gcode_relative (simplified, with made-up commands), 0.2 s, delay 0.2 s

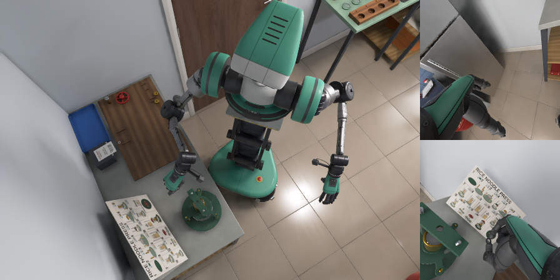R 496 -228 282, 0 -1 -100, 91 -43 0, 3, tips 17 33 107, 18 58 108, 6 44 67, -10 41 60, -21 40 54. L 226 441 121, -1 -1 -100, -98 -18 2, 96, tips 15 12 123, 21 -101 126, 4 -106 126, -13 -107 122, -28 -104 102. Base. Camera 711 93 1609, -34 -18 -92, -35 93 -5

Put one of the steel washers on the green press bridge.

T1 G91 G1 X15.0 Y40.7 Z2.3 A-0.1 B-0.1 C7.4 S0.0
